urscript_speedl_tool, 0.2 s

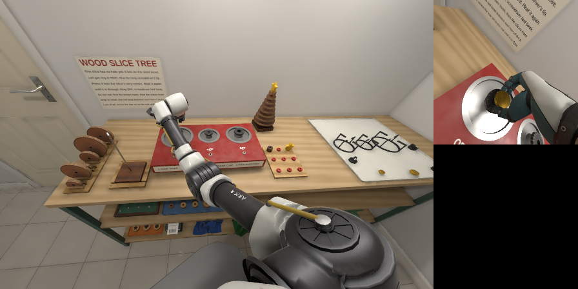R -192 487 604, 0 100 0, -35 0 94, 37, tips 15 19 124, 24 72 126, 6 71 125, -10 43 56, -22 42 51. Base. Head -36 41. Camera 611, 3 70 71, 100 -4 0

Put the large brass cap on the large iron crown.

speedl(in_tool([0.001, -0.003, 0.011, 0.00, 0.00, 0.00]), a=5)
rq_move(194)
set_thumb([0.000, 0.000, 0.000])
set_index([0.000, 0.000, 0.000])
set_middle([0.000, 0.000, 0.000])
set_ring([0.000, 0.000, 0.000])
set_little([0.000, 0.000, 0.000])
set_base([0.000, 0.000, 0.00])
set_head([0.00, 0.00])
